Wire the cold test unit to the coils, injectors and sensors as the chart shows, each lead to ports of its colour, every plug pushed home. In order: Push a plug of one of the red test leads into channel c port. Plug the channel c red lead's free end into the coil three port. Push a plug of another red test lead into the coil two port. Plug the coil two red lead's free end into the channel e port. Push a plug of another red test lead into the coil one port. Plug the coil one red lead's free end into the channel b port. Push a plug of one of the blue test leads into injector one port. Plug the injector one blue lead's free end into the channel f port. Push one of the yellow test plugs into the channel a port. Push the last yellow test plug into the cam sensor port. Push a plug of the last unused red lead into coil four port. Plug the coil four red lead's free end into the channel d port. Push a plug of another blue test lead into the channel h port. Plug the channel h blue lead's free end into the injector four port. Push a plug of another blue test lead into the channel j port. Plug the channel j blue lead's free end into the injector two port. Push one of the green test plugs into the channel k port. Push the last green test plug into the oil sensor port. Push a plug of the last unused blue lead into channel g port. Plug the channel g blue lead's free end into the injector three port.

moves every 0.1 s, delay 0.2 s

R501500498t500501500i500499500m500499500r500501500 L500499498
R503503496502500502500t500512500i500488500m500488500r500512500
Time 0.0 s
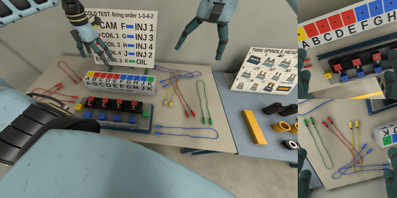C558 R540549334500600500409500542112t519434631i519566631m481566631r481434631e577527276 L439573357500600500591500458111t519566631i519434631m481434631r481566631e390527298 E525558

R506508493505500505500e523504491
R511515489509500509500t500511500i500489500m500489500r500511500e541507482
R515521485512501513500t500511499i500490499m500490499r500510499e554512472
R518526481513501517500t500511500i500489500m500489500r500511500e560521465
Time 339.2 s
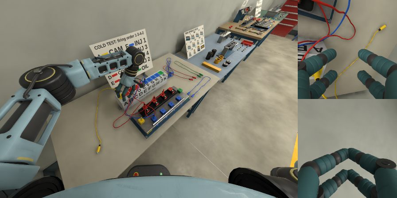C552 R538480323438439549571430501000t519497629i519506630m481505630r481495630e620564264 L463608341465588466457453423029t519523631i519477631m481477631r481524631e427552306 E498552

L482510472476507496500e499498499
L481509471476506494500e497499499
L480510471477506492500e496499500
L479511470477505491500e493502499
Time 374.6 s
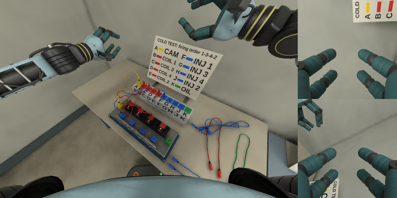C552 R527527344426513565521411541030t519477631i519523631m481523631r481477631e622550262 L460548371550511586485599496030t519523631i519476631m481476631r481523631e378549271 E498552

R512565501485493481500
R513566498485491482500
R514566494485490483500
R516565491485489484500
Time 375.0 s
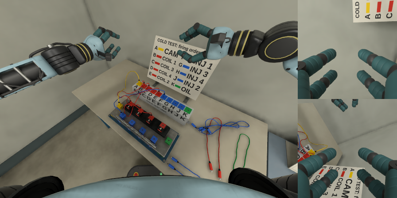C552 R531547345426536556501416555030t519477631i519523631m481523631r481477631e622551262 L460548371550511586485599496030t519523631i519476631m481476631r481523631e378549271 E498552

R517565487486488486500
R518564484486487487500
R518563480486486488500
R519562477486485489500
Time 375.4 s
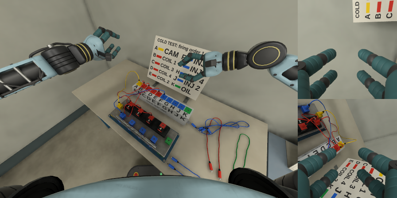C552 R536570341427556539480428566030t519477631i519523631m481523631r481477631e623554260 L460548371550511586485599496030t519523631i519476631m481476631r481523631e378549271 E498552

R519561474486485490500
R520559472486484491500
R521558469486484492500
R522556466486484493500
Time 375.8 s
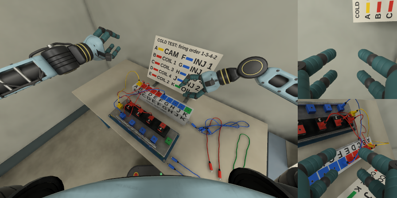C552 R543591333429569516460443572030t519477631i519523631m481523631r481477631e623556259 L460548371550511586485599496030t519523631i519476631m481476631r481523631e378549271 E498552

R523554463486484493500
R524551460486484494500
R525549458486484495500
R526547456486484495500
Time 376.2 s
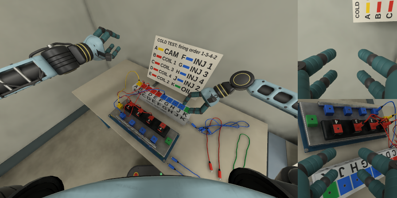C552 R550610320433574491443457571030t519477631i519523631m481523631r481477631e623558258 L460548371550511586485599496030t519523631i519476631m481476631r481523631e378549271 E498552

R526545454486484496500
R527542452485484496500
R528539450485485497500
R529536448484485497500
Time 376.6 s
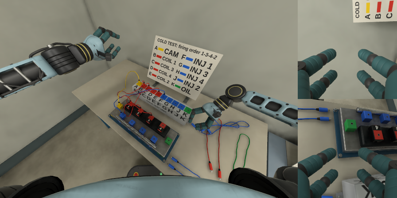C552 R559626305440573468429471565030t519477631i519523631m481523631r481477631e623560257 L460548371550511586485599496030t519523631i519476631m481476631r481523631e378549271 E498552

R530532446484485497500
R531529445484484498500e500503500
R532526444483484498500
R533522444483484498500
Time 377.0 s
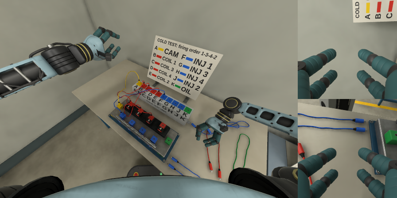C552 R571638284450565442417485554030t519477631i519523631m481523631r481477631e623561256 L460548371550511586485599496030t519523631i519476631m481476631r481523631e378549271 E498552

R534518443482485498500
R532514446483486499500
R530510450484487499500
R525507458487489499500
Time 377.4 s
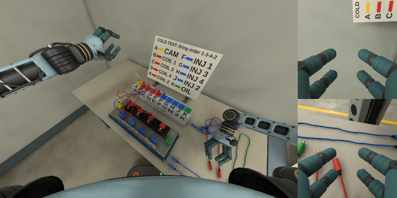C552 R581643267460553425410494543030t519477631i519523631m481523631r481477631e623563255 L460548371550511586485599496030t519523631i519476631m481476631r481523631e378549271 E498552

R520504466489491499500
R513502479493494499500
hold
hold
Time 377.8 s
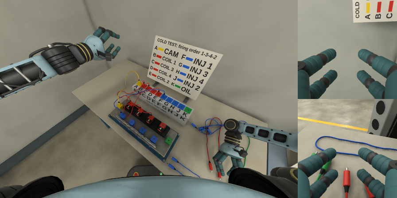C552 R589645255469542414406500533030t519477631i519523631m481523631r481477631e623564254 L460548371550511586485599496030t519523631i519476631m481476631r481523631e378549271 E498552

hold
hold
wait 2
R500500500
hold
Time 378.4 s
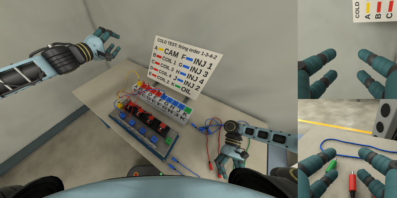C552 R589645254470541414405500533030t519477631i519523631m481523631r481477631e623564255 L460548371550511586485599496030t519523631i519476631m481476631r481523631e378549271 E498552

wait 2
R497509504497501502500t500505500i500495500m500495500r500505500
R494518509494503503500t500508498i500489497m500489497r500511497
R494523509494503502500t500504500i500496500m500496500r500504500
R495522507t500510497i500485495m500485495r500515495
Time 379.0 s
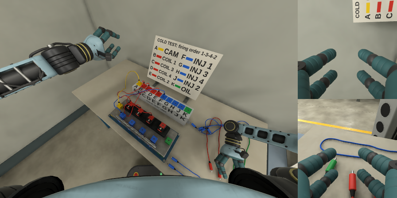C552 R589647255469540413406500533026t519479631i519521631m481521631r481479631e621568257 L460548371550511586485599496030t519523631i519476631m481476631r481523631e378549271 E498552

R498517503t500500501i500500501m500500501r500500501
R499511500t500498501i500503501m500503501r500497501
Rm500507502r500493502
Rm500505501r500495501
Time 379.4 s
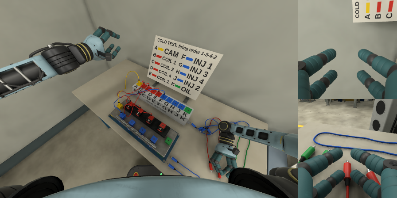C552 R588653258467535412407500535010t519486630i519512629m481513630r481486630e619573261 L460548371550511586485599496030t519523631i519476631m481476631r481523631e378549271 E498552

R499502499m500504501
Rm500504502
Rm500505502r500495502
hold
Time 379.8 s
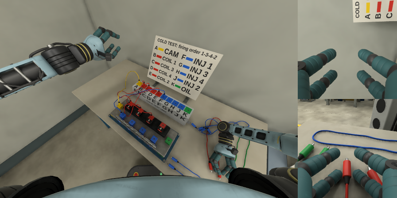C552 R588654258467535412406500535019t519482631i519518631m481516630r481484630e619574261 L460548371550511586485599496030t519523631i519476631m481476631r481523631e378549271 E498552

Rt500505500i500496500m500497501r500502501
Rr500503501
Rt500505499i500496500m500496500r500504500
Rt500505500i500496501m500494500r500505500
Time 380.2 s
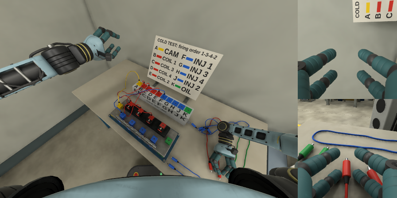C552 R588654258467535412406500535016t519484631i519516631m481515631r481484631e619574261 L460548371550511586485599496030t519523631i519476631m481476631r481523631e378549271 E498552

Rt500505500i500496500r500506499
Rt500504500i500495500m500494499
Rt500505500i500495500r500502499
Rt500505500i500495500m500498499
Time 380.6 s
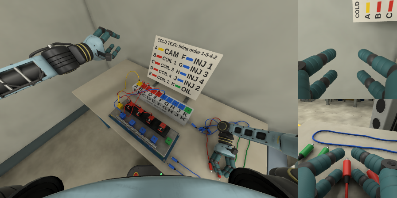C552 R588654258467535412406500535005t519491631i519512631m481513632r481485632e619574261 L460548371550511586485599496030t519523631i519476631m481476631r481523631e378549271 E498552

Ri500495500
Rt500501499i500497499m500495498r500505499
R501500498t500504497i500492496m500489496r500511496
R501496498t500508495i500486492m500482492r500517493
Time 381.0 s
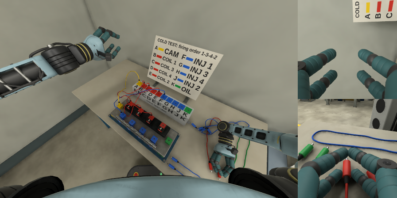C552 R588654258467535412406500535000t519494632i519508632m481513632r481485631e619574261 L460548371550511586485599496030t519523631i519476631m481476631r481523631e378549271 E498552

R500489498t500511495i500484491m500480491r500519492
R500480499t500510495r500519492
R500479499
hold
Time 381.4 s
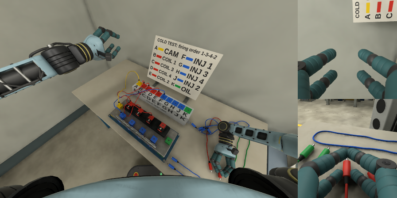C552 R587652258467536413406500535000t519495630i519506630m481511631r481486631e619571260 L460548371550511586485599496030t519523631i519476631m481476631r481523631e377549271 E498552

R499493499
hold
hold
hold
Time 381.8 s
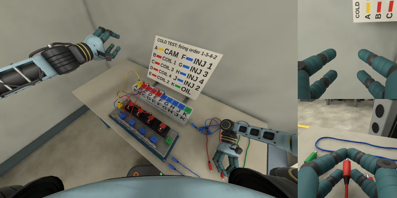C552 R588647258467536413406500535000t519495630i519506630m481511631r481487631e621569259 L460548371550511586485599496030t519523631i519476631m481476631r481523631e378549271 E498552

R497489501501500499500
R493478504503500498500
R487464509507500496500
R482455514510500494500
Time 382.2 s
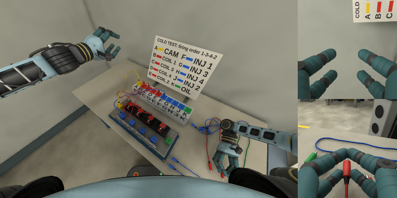C552 R587646258467536413406500535000t519495630i519506630m481511631r481487631e621567257 L460548371550511586485599496030t519523631i519476631m481476631r481523631e378549271 E498552

R476448518512501492500
R471445521514501491500
R467446524515502490500
R465448526517502489500
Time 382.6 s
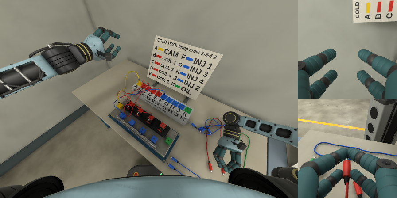C552 R580629264471551419407504536000t519495630i519506630m481511631r481487631e624558252 L460548371550511586485599496030t519523631i519476631m481476631r481523631e378549271 E498552

R463451527518502489500
R461454528518503489500
R460459528519503489500
R459464529519503489500
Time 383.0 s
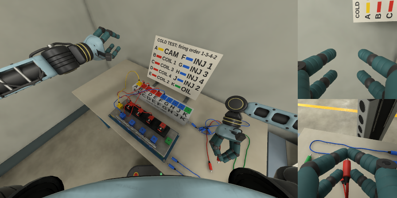C552 R570614273477568431408508538000t519495630i519506630m481511631r481487631e624555252 L460548371550511586485599496030t519523631i519476631m481476631r481523631e378549271 E498552

R458470529520503489500e489506541
R456476530520504489500e484508548
R455482529521504490500e480505551
R455488528521504490500e473506554
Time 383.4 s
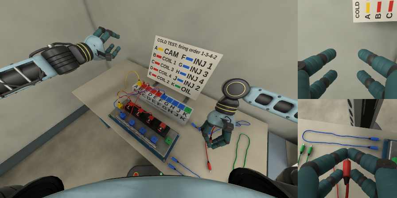C552 R556603283486584448410512543000t519495630i519506630m481511631r481487631e621557264 L460548371550511586485599496030t519523631i519476631m481476631r481523631e378549271 E498552

R455494526521504490500
R456500524522504491500
R457507522522504491500
R458513520522504492500
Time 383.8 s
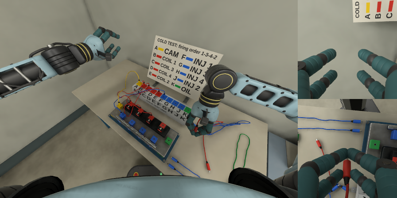C552 R542600294496595470414512549000t519495630i519506630m481511631r481487631e612559282 L460548371550511586485599496030t519523631i519476631m481476631r481523631e378549271 E498552

R459519519523504492500
R460524518523504492500e457502536
R463529518522504493500e455496532
R466532518521504493500
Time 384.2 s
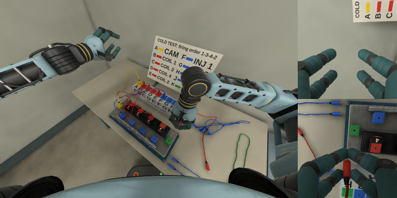C552 R529605301507600494417509556000t519495630i519506630m481511631r481487631e598561296 L460548371550511586485599496030t519523631i519476631m481476631r481523631e378549271 E498552

R473532515518503495500
R479528511515502496500
R488518506
R494509502
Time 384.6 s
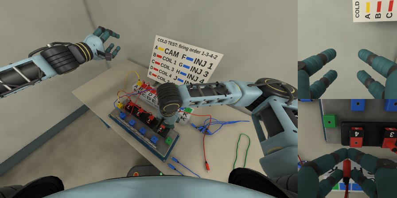C552 R518615308515598516420503561000t519495630i519506630m481511631r481487631e585562304 L460548371550511586486599496030t519523631i519476631m481476631r481523631e378548270 E498552

hold
hold
hold
hold
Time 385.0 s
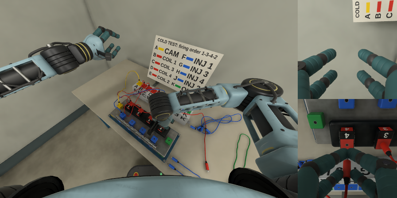C552 R516618309517596521421500561000t519495630i519506630m481511631r481487631e583563305 L460548371550511586485599496030t519523631i519476631m481476631r481523631e378548271 E498552

hold
hold
R502500499
hold
hold
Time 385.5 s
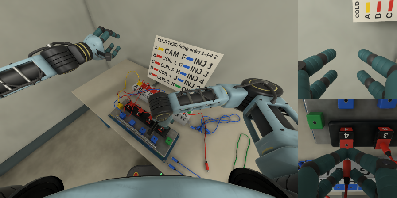C552 R516618309516596521421500561000t519495630i519506630m481511631r481487631e583563304 L460548371550511586485599496030t519523631i519476631m481476631r481523631e378548270 E498552

hold
R501508499502499498500
R501517499504498497500
R501523499506498496500
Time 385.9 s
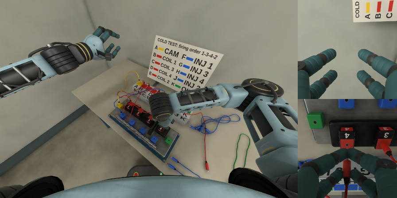C552 R516619309516596521421500561000t519495630i519506630m481511631r481487631e583563304 L460548371550511586485599496030t519523631i519476631m481476631r481523631e378548271 E498552

R501524499506498496500
R501521499
R501516499502499498500
R501512499
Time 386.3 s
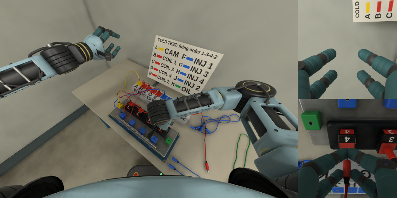C552 R516627310521594528419500559000t519495630i519506630m481511631r481487631e580566305 L460548371550511586485599496030t519523631i519476631m481476631r481523631e378548271 E498552

R501508499
hold
R501502499
hold
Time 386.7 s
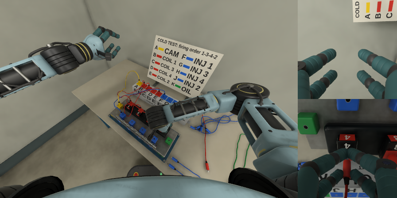C552 R516630310522593528419501559000t519495630i519506630m481511631r481487631e579568305 L460548371550511586485599496030t519523631i519476631m481476631r481523631e378548271 E498552

hold
hold
R500500497497500503500
R499499496494500505500
R499499496494499505500
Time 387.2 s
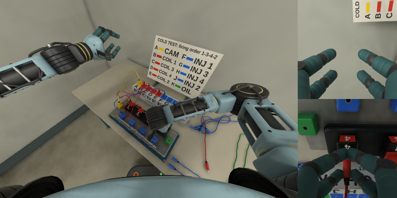C552 R516630310521594528419501559000t519495630i519506630m481511631r481487631e580568305 L460548371550511586486599496030t519523631i519476631m481476631r481523631e378548271 E498552

hold
hold
R500500499499500500500
hold
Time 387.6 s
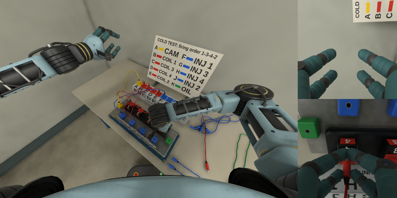C552 R516630309517596523419500558000t519495630i519506630m481511631r481487631e582568304 L460548371550511586485599496030t519523631i519476631m481476631r481523631e378548270 E498552

hold
hold
Rt500516490i500475484m500471483r500529484
R501501499t500525483i500464471m500460470r500540471
Rt500526482i500463469m500459468r500541469
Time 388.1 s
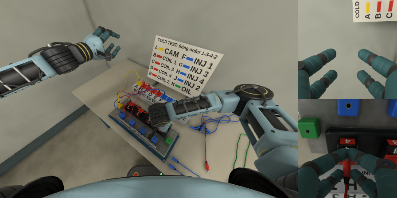C552 R516630309517596522419501558000t519495630i519506630m481511631r481487631e582568304 L460548371550511586485599496030t519523631i519476631m481476631r481523631e378548271 E498552

Ri500463468
R500502498
R501503498m500460468r500541469
R501506499
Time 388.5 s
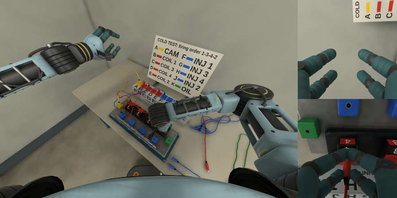C552 R516630309517596523419501558000t519496629i519506630m481510631r481487631e582568304 L460548371550511586485599496030t519523631i519476631m481476631r481523631e378548271 E498552

R501509499
R501511499
R501512499m500460468
R501510499
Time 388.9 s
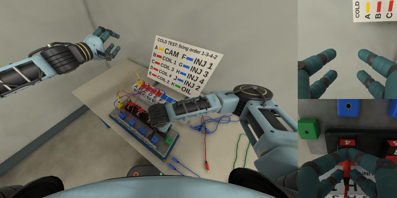C552 R516632309517596523419501558000t519496629i519506630m481510631r481487631e582569304 L460548371550511586485599496030t519523631i519476631m481476631r481523631e378548271 E498552

R501508499
hold
hold
R502501500
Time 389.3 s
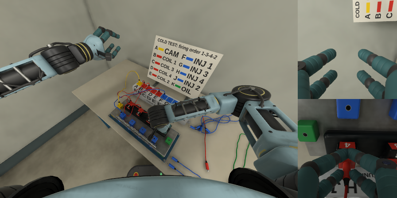C552 R516633309518596524419501558000t519496629i519506630m481510630r481488631e581569304 L460548371550511586486599496030t519523631i519476631m481476631r481523631e378549271 E498552

R502496500
R502495500
hold
hold
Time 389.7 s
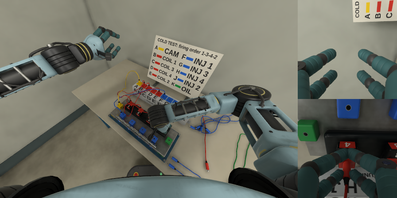C552 R516632309517596522419501558000t519496629i519506630m481510631r481487631e582569303 L460548371550511586485599495030t519523631i519476631m481476631r481523631e378548270 E498552

hold
hold
hold
L502494495502502497500
L504488491504503493500
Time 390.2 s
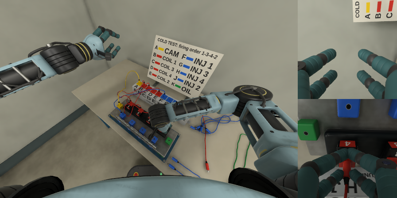C552 R516632309517596522419501558000t519496629i519506630m481510631r481487631e582569303 L460548371550511586485599496030t519523631i519476631m481476631r481523631e378548270 E498552

L505480487506505488500
L506475484508507485500
L507471481509509483500
L508469480510510482500
